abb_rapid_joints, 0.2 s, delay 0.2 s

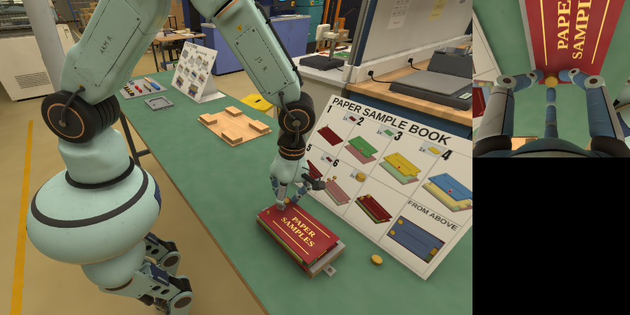R joints 35 33 107 6 35 165, 385 -282 66, 0 0 -100, -90 43 -1, 31, tips 0 -23 147, 19 12 146, -21 12 146. Torso joints 307. Base. Camera 66 -624 527, 37 73 -58, 88 -47 -2
MoveAbsJ [35.5,33.0,107.5,5.6,34.8,165.3], vmax, fine, tool0;
g_MoveTo 30.5;
Set_thumb [0.0,-23.3,146.5];
Set_index [19.5,11.6,146.0];
Set_middle [-20.8,11.6,146.2];
Set_torso [306.5];
Set_base [0.0,0.0,0.0];

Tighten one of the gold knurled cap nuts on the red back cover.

MoveAbsJ [35.8,32.7,107.7,6.7,34.8,118.9], vmax, fine, tool0;
g_MoveTo 31.6;
Set_thumb [0.0,-23.7,146.6];
Set_index [20.1,11.7,145.9];
Set_middle [-21.4,11.9,146.2];
Set_base [-0.1,0.0,0.0];
